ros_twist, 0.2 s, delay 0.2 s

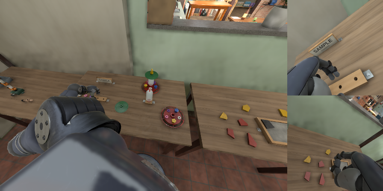R 543 -278 1241, 0 0 -100, 100 0 0, 0, tips 33 78 94, 29 110 122, 5 40 64, -10 38 58, -22 37 54. L 218 671 873, 1 -1 -100, -81 -59 0, 37, tips 15 -21 124, 24 -73 125, 7 -73 125, -10 -40 66, -21 -39 60. Base. Head 41 52. Camera 107 50 1505, 46 41 -79, 66 -75 0

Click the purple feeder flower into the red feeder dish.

right_twist: {linear: {x: 0.000, y: 0.000, z: 0.000}, angular: {x: 0.00, y: 0.00, z: 0.00}}
right_gripper: {position: 0.000}
right_thumb: {thumb_x: 0.000, thumb_y: 0.000, thumb_z: 0.000}
right_index: {index_x: 0.000, index_y: 0.000, index_z: 0.000}
right_middle: {middle_x: 0.000, middle_y: 0.000, middle_z: 0.000}
right_ring: {ring_x: 0.000, ring_y: 0.000, ring_z: 0.000}
right_little: {little_x: 0.000, little_y: 0.000, little_z: 0.000}
left_twist: {linear: {x: -0.043, y: 0.105, z: -0.012}, angular: {x: 0.02, y: 0.00, z: 0.18}}
left_gripper: {position: 0.037}
left_thumb: {thumb_x: 0.000, thumb_y: 0.000, thumb_z: 0.000}
left_index: {index_x: 0.000, index_y: 0.000, index_z: 0.000}
left_middle: {middle_x: 0.000, middle_y: 0.000, middle_z: 0.000}
left_ring: {ring_x: 0.000, ring_y: 0.000, ring_z: 0.000}
left_little: {little_x: 0.000, little_y: 0.000, little_z: 0.000}
cmd_vel: {linear: {x: 0.000, y: 0.000}, angular: {z: 0.00}}
head: {pan: 0.00, tilt: 0.00}
